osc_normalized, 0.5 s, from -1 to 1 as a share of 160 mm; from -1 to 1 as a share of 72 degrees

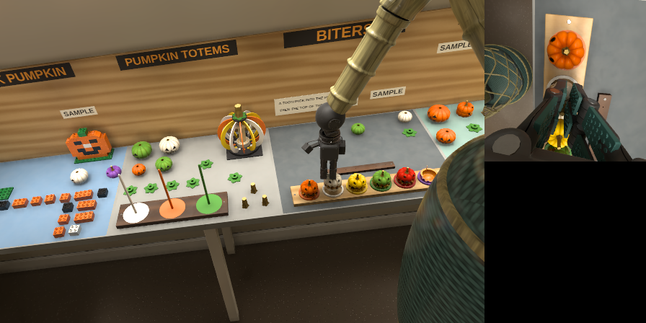R 618 -146 99, 0 0 -100, 72 -69 0, 8. Base. Camera -64 557 1054, 65 -37 -67, -58 -81 -12

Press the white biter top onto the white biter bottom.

[-0.005, -0.012, -0.114, 0.000, 0.000, 0.000, 0.87, 0.000, 0.000, 0.000]
